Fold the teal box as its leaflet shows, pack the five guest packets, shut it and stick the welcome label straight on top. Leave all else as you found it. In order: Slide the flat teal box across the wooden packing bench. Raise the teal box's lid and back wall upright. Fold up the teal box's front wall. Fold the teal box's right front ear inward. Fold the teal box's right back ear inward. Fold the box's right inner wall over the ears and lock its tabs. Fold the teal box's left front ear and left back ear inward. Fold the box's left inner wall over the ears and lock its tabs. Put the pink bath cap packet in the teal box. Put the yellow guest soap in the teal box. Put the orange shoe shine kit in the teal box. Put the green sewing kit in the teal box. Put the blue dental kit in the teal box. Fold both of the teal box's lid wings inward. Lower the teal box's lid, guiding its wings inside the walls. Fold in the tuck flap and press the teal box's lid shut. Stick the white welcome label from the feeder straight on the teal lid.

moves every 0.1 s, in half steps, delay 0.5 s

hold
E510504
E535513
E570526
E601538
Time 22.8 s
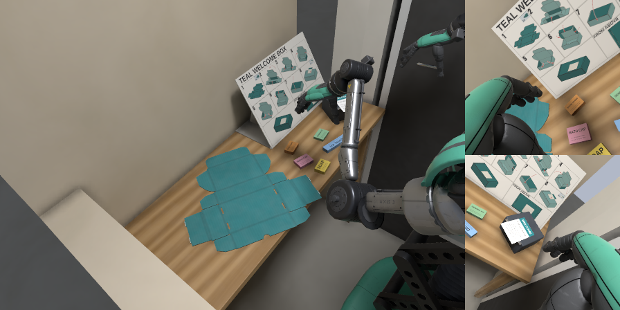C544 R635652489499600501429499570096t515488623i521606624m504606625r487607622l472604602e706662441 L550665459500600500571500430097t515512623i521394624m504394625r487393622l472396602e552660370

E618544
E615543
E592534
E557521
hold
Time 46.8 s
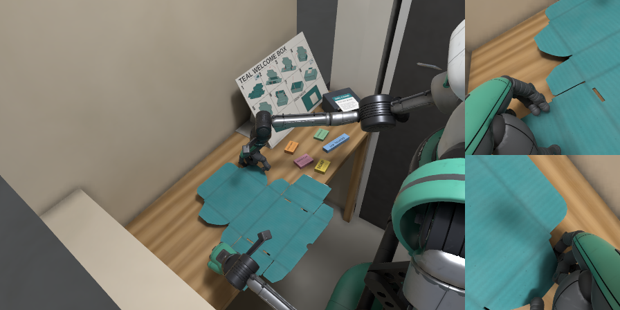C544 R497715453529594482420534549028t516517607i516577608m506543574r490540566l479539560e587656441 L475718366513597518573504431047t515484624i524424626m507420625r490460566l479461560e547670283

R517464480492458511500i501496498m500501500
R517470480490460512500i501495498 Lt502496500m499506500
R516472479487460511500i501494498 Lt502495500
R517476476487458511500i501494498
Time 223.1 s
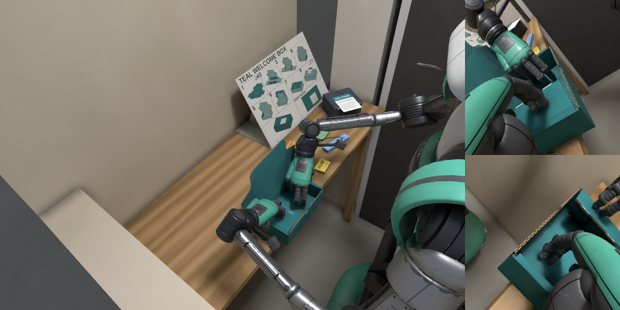C544 R534717424505600506457508410071t515504624i524590625m507590626r490540566l478539560e622667452 L504705386513598517440521423065t515494624i524414625m506413625r490460566l479461560e536673301

Lt500496500i500505500m500504500
L503500505500500500500t500490500i500511500m500510500
L504502509t500488500i500512500m500512500
L505502511501500497500t500495500i500502500m500502500
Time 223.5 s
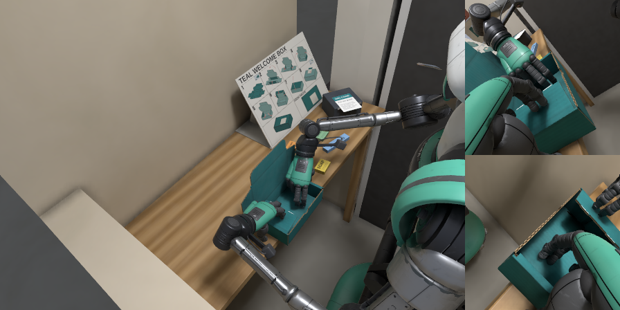C544 R534717424505600506457508410071t515504624i524590625m506590626r490540566l478539560e622667452 L505706386517596522440528425066t515494624i524413625m506414625r490460566l479461560e537673302

L504502509t501485498i500507500m500507499r500500498l500500498
L504500509502500499500t502475494i499512498m500512497r500500497l501500497
L507500510502500499500t502470492i499516497m500516496
L507502510t499508501i500498500m500499501r499500500l501500500
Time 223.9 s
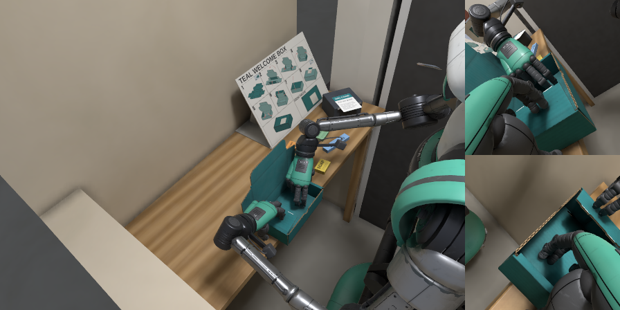C544 R534717425505600507457508410071t515504624i524590625m506590625r490540566l478539560e622667452 L505705386517596522440528425054t515488624i523420625m506418625r490460566l479461560e537673302

L507502510t498520505i501492502r500500502l500500502
L505506511494500505500t498524505i501488503
L504510509486500512500t499511501i501492501r500500502
Rm501498503 L504518507478500518500t500501500i500498500l500500501
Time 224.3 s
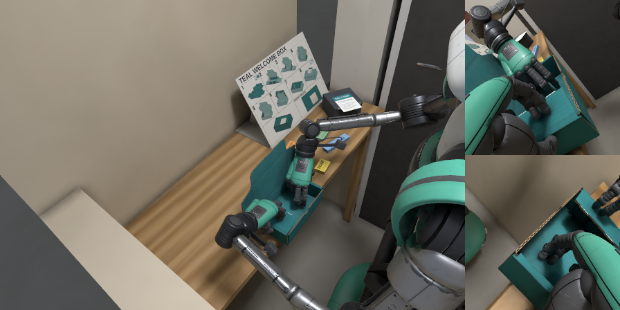C544 R534717425505600507457508410071t515504624i524590625m506590625r490540566l478539560e622667452 L506705388518596523440529426023t516468622i523430624m506430623r490460564l479461558e537673303

L503522505475502521500t501497499i500502499m500498501
L500522504476502519500i500503500
Rm501499502 L499518503482502513500t500498500m501498501
Rm501499502 L498512501490502507500t500499500i500501500
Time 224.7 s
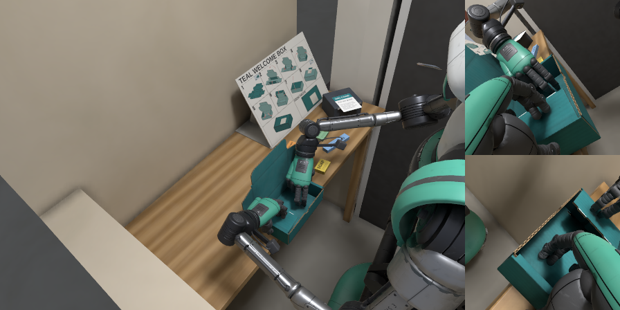C544 R535717425505600507457508410070t515504624i524590625m507589625r490540566l478539560e622667452 L507706389515597520439525425045t514484625i524423626m506427625r490460566l479461559e537674303

Rm501499502
hold
Rm501500502 L498504501m500501501
Lt500499500m499500500
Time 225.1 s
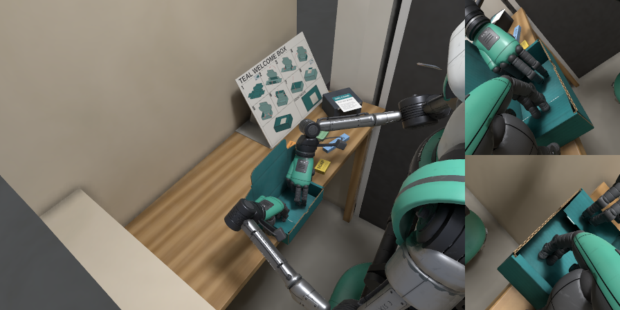C544 R535717425505600507457508410070t515504624i524590625m506589625r490540566l478539560e622667452 L507710390504600505436507423042t515481624i524425625m506425625r490460566l479461560e535673304

Lt500495500
L497504499
Rm501500502 L498504496m500501500
Rm501501502 L498504496t500496500m500501500
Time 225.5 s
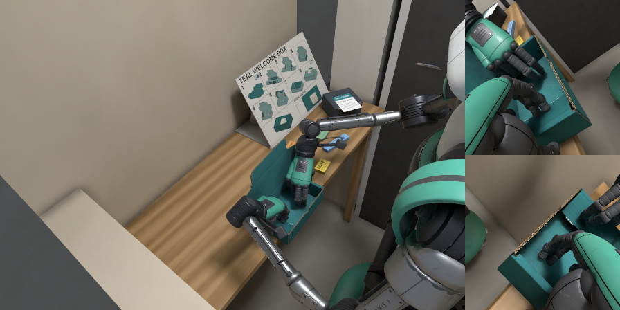C544 R535717425505600507457508410070t515504624i524590625m507589625r490540566l478539560e622667452 L507710389502600503436504423042t515481624i524425625m507424625r490460566l479461560e535672305

L498504496m500501500
Lt500497500
L496502495t500497500
Lt500497500i500501500
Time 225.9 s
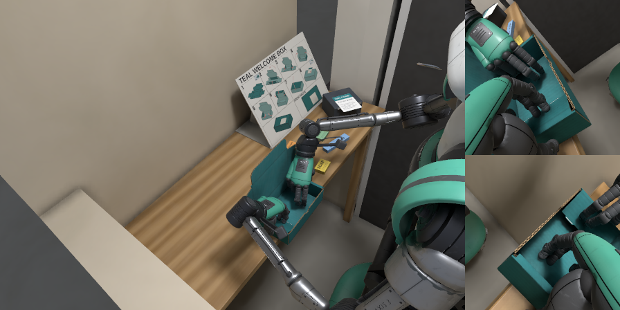C544 R535717425505600507457508410070t515504624i524590625m507589625r490540566l478539560e622667452 L507711389502600503436504424038t515477624i524425625m506423625r490460566l479461560e535672305

L496502495t500497500i500501500
L496500495t500497500i500501500m500501499
L496500495t500497500
Rm500501502 L496500495i500501500
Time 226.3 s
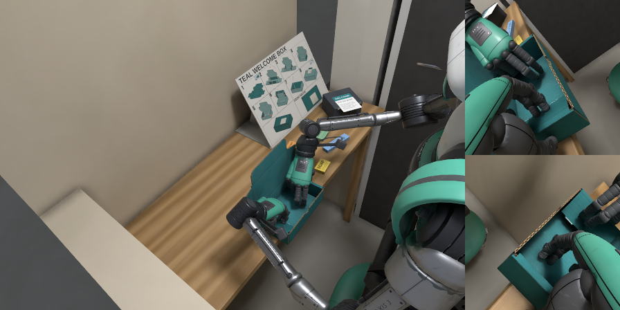C544 R535717425505600507457508410071t515504624i524590625m507590625r490540566l478539560e622667452 L507711389502600503436504423035t515473624i524424625m506422626r490460566l479461560e535672304

L496500495t499498500i500501500m500501500
L496500495t499498500i500501500m501500500
Lt500497500i500501500
L496502497m500501500
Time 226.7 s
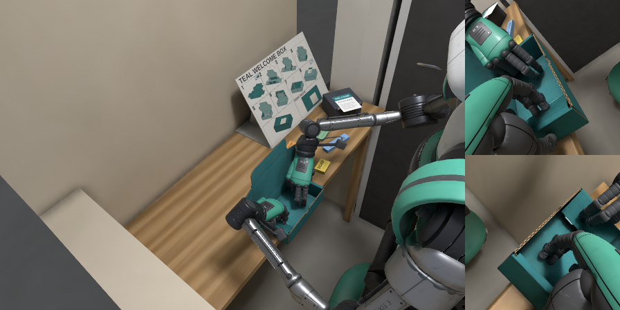C544 R535717425505600507457508410071t515504624i524590625m507590625r490540566l478539560e622667452 L507711388502600503436504423033t516470624i524423626m506421626r490460566l479461560e535672304

Rm501502502 Lt500497500i500501500m500501500
Lm500501500
Lt500498500
Lt500497500i500501499
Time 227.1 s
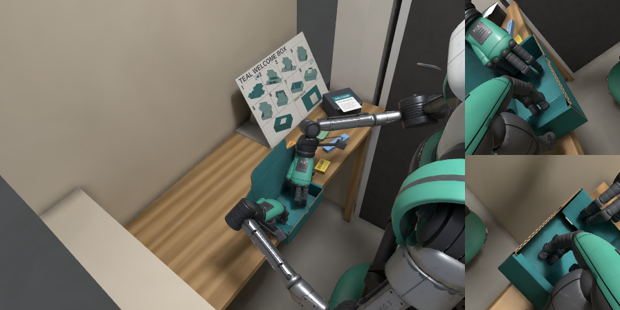C544 R535717425505600507457508410071t515504624i524590625m506590625r490540566l478539560e622667452 L506711388502600503436504423031t515466624i524421626m507420626r490460566l479461560e535672303

hold
Lt500497500i500501500
L498506501496500502500t500495498i499504500m500505499r500500499l500500499
Rm501502503 L498510501495500504500r500500498
L499512503494500505500i500505500l500500498
L499512503495500504500r500500498
L499514503495500504500t501497499
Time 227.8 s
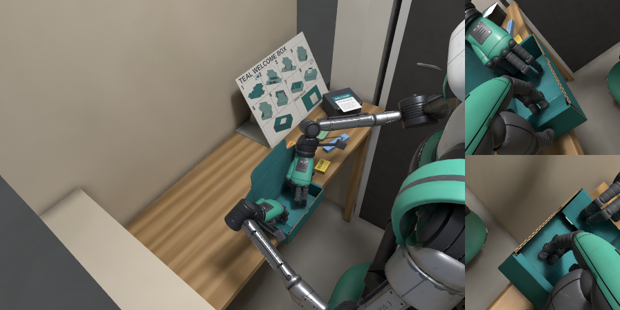C544 R535717425505600507457508410071t515504624i524590625m506590625r490540566l478539560e622667452 L506711387502600503436504423029t515463624i524420625m506419626r490460566l479461560e535672303

L499514503495500504500t501495499m500502500l501500499
Lt501494498i499503500m500502500r500499499
Rm501503502 Lt501493498m500503500r500499498l501499499
Lt501491497i499505499l500499499
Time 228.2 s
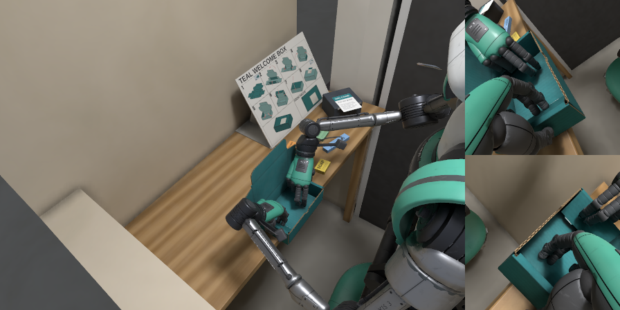C544 R535717425505600507457508410071t515504624i524590625m506590625r490540566l478539560e622667452 L506712387499600500436500423024t515460623i524422625m506422625r490460564l478461558e534672303

Lt501491497m500503499
L502498504t501490496i500505499m500504499r500500499l500500499
L502492504t501489496i500505499
L500488504t501488495m500504499r500500499l500500499
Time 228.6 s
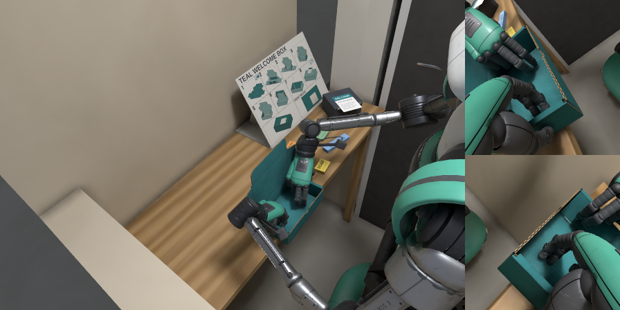C544 R535717425505600507457508410070t515504624i524590625m506590625r490540566l478539560e622667452 L506713387497600498436497423021t515459623i524424625m506424625r490460563l479461557e534672304

Rm501504502 L500486504t502486495i500506499
L500488504500500500500t502485494m499505499l500500499
Lt502484493i499506499r500500499
Lt502482493i499507499m500505499
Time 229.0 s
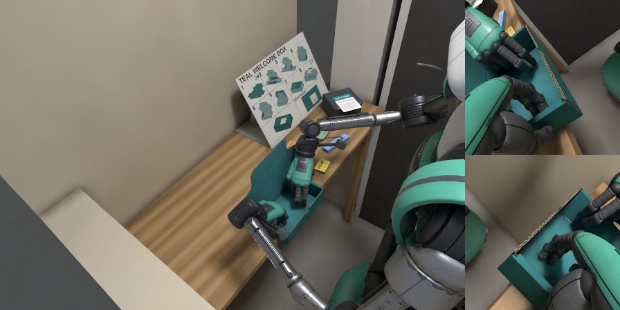C544 R535717425505600507457508410070t515504624i524590625m506590625r490540566l478539560e622667452 L506713387497600498436496423018t515458623i523426625m507426624r490459562l479460556e534672303

Rm500504502 Lt502481492i499507499m500505499r500499499
Lt502482493m500505499
L504496507501500502500t501492497i500503500m500502500
L505500511501500506500t500501500i500499500m499500500r500501500
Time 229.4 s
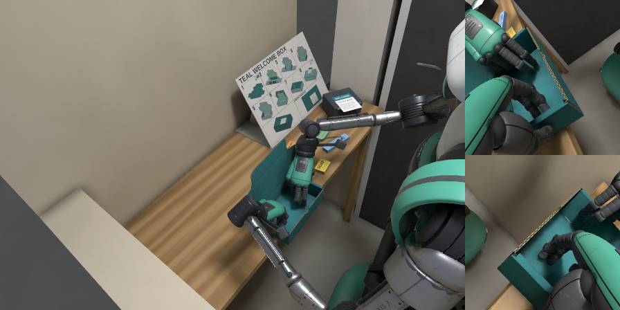C544 R535717425505600507457508410070t515504624i524590625m507590625r490540566l478539560e622667452 L506712387497600497436496423016t515458623i524427625m506427624r490459561l478460555e534672303

L508504512500500509500t500501500m500498500
L508508512498500510500t500500499i500497500m500497500
Rm501504503 L507512510496500511500t500499499i500497500m500497500
Rm501504503 L504514509494500510500t500498498i500497500m500497500
L504516507491500509500t500496498
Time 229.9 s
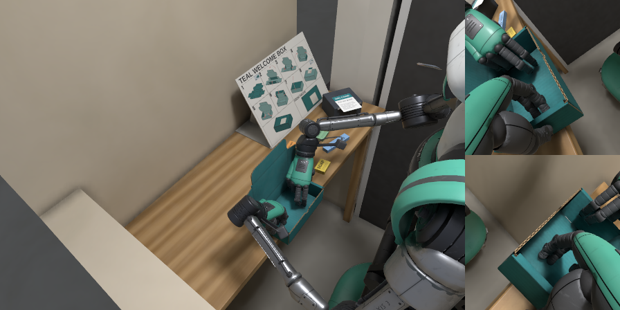C544 R535717425505600507457508410071t515504624i524590625m506590625r490540566l478539560e622667452 L506712387497600497436496423015t515458624i523428625m506428624r490458560l478460555e534672303

L504516507490500507500t500494498
L504512507494500505500t500493498m500499500
Rm501505502 Lt500492498
Lt501491497
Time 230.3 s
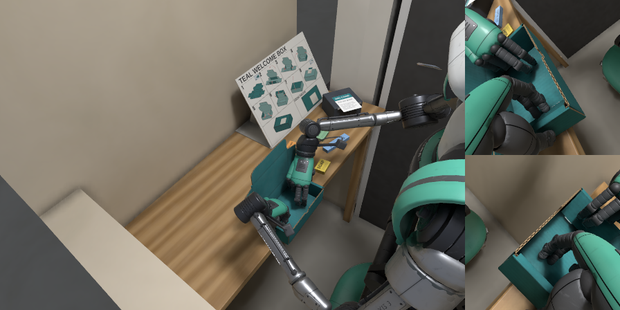C544 R535717425505600507457508410071t515504624i524590625m506590625r490540566l478539560e622667452 L507713388489599496437490423026t515466625i524424625m506425624r490459560l478460555e535672303

L502504504t501490497m500501500
Lt501489497
Lt501500500i500499501m500502501r500500506l501501505
Lt500502500m500500501
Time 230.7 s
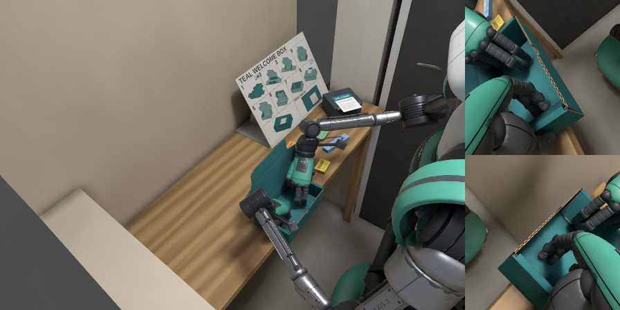C544 R535717425505600507457508410071t515504624i524590625m506590625r490540566l478539560e622667452 L507715389485598490437483424029t515467624i524423625m506423624r490459560l478460555e534672304

Lt501491497i500505500m500504500r500500504l500501503
Lt503475490i499513498m500510497r500500498l500499499
Lt505462481i498520495m500517494l501500497
Lt505462481r500500497
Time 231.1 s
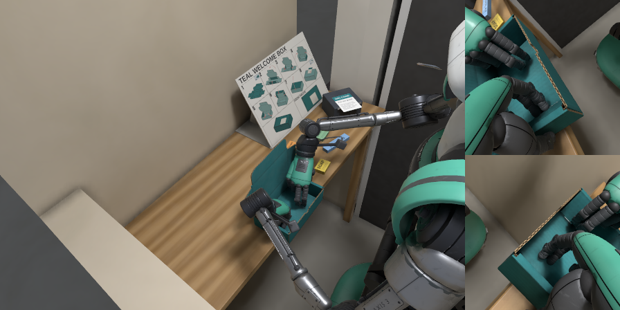C544 R535717425505600507457508410071t515504624i524590625m506590625r490540566l478539560e622667452 L507715389484598490438482424029t515466624i524423625m506423624r490459560l478460555e534672304

Lt505463481i499514496m500514496r500500497l501500498
Ll500500498
Rm500508502 L504500507501500497500t505468482r500500497l500500498
L503500505i499509498m499508497r499499497l500500498
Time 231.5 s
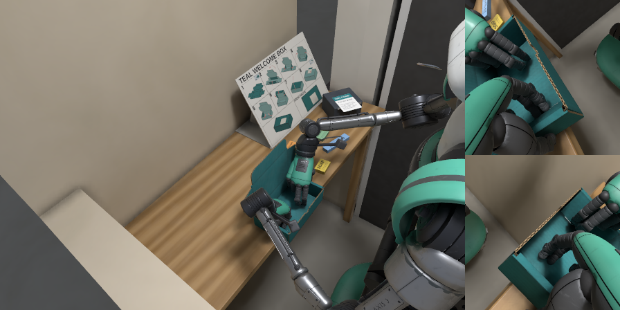C544 R535717425505600507457508410071t515504624i524590625m506590625r490540566l478539560e622667452 L507715389484598490437482424027t515467624i523426625m506426625r490460565l479461559e534672304

Rm500511502 Lt504470483m499506497l500499498
Li499507498r500499498l500499498
Rm500512502 L503498505503500496500r500499498l500499498
Rm500513503 L501498506505500496500m500505498r500499498
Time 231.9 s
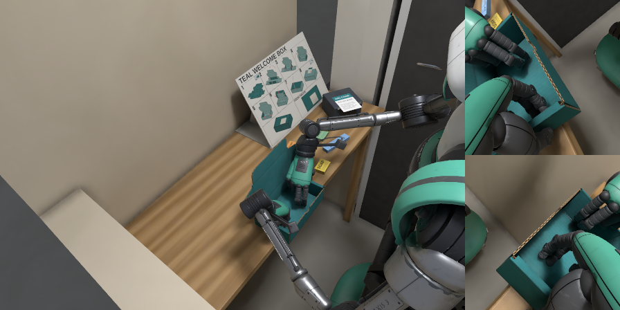C544 R535717425505600507458509410069t515504624i524590625m507586625r490540566l478539560e622667452 L507716388484598490438482424011t515459622i523434623m506434623r491459560l479461555e534672304

Rm499514502 L501496506506500495500t504468483i499511497m500509497l500499499
L500496504505500493500
Rm499515502 L500496504505500493500m500509497
R504520503504500494500 L500496504505500493500t504469482
